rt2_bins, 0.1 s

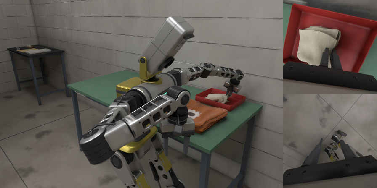R 297 -260 1033, 0 0 -100, -76 -64 0, 59. L 242 799 871, -30 33 -90, 93 -10 -35, 9. Base. Camera 563 -862 1506, -52 77 -36, 83 55 -2

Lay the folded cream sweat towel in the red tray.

0 128 128 128 128 128 128 117 128 128 129 128 128 128 243 128 128 128
